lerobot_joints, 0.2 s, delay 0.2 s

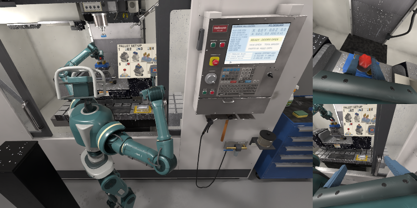R joints 104 77 -42 118 -53 72 -6, 334 -211 1452, 52 76 -39, 85 -50 17, 110. L joints 5 122 18 79 -97 82 46, 416 629 1445, 47 60 -65, 79 -61 0, 34. Torso joints 491. Base. Camera -171 -826 1886, 55 63 -55, 74 -67 -3
{"right_j1.pos": 103.5, "right_j2.pos": 77.0, "right_j3.pos": -41.7, "right_j4.pos": 117.8, "right_j5.pos": -53.4, "right_j6.pos": 72.3, "right_j7.pos": -5.5, "right_grip.pos": 100, "left_j1.pos": 5.1, "left_j2.pos": 122.2, "left_j3.pos": 18.1, "left_j4.pos": 79.0, "left_j5.pos": -96.9, "left_j6.pos": 82.2, "left_j7.pos": 45.9, "left_grip.pos": 31, "t1.pos": 491.2, "forward.pos": 0.0, "left.pos": 0.0, "turn_left.pos": 0.0}

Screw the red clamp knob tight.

{"right_j1.pos": 103.7, "right_j2.pos": 76.9, "right_j3.pos": -41.6, "right_j4.pos": 117.9, "right_j5.pos": -53.6, "right_j6.pos": 72.4, "right_j7.pos": -5.3, "right_grip.pos": 100, "left_j1.pos": 12.9, "left_j2.pos": 110.8, "left_j3.pos": 22.3, "left_j4.pos": 72.6, "left_j5.pos": -83.9, "left_j6.pos": 79.7, "left_j7.pos": 7.1, "left_grip.pos": 21, "t1.pos": 491.2, "forward.pos": -0.1, "left.pos": 0.1, "turn_left.pos": 0.0}
